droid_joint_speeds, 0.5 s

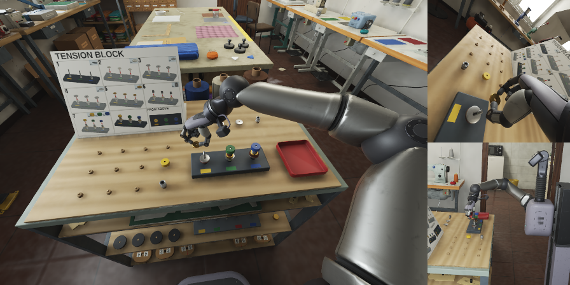R joints 120 41 70 101 -53 -53 -14, 470 2 101, -10 4 -99, 40 91 0, 10, tips 14 23 91, 15 54 92, 5 38 53, -8 35 47. Torso joints 618. Base. Head -7 47. Camera 129 -11 471, 68 -8 -73, -12 -99 0

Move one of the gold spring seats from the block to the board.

[-0.31, -0.64, 0.02, -0.73, 0.04, 0.08, -0.14, 1.00, 0.000, 0.000, 0.000, 0.000, 0.000, 0.000, 0.000, 0.000, 0.000, 0.000, 0.000, 0.000, 0.002, 0.000, 0.000, 0.000, 0.00, 0.00]
